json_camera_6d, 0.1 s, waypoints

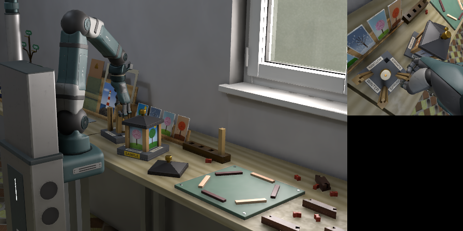R -241 -27 2252, -38 64 67, 50 75 -44, 11, tips 16 48 119, 23 73 97, 5 75 103. Base. Camera 710, 1 -96 -26
{"arm": {"position": [-0.241, -0.027, 2.252], "rotation": [0.782, -0.164, 0.602, 0.495, 0.750, -0.439], "gripper": 0.011, "thumb": [0.016, 0.048, 0.119], "index": [0.023, 0.073, 0.097], "middle": [0.005, 0.075, 0.103]}, "base": [0.000, 0.000, 0.000]}

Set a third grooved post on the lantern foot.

{"arm": {"position": [-0.239, -0.025, 2.251], "rotation": [0.785, -0.143, 0.603, 0.487, 0.744, -0.457], "gripper": 0.000, "thumb": [0.018, 0.054, 0.116], "index": [0.023, 0.072, 0.097], "middle": [0.005, 0.074, 0.103]}, "base": [0.000, 0.000, 0.000]}
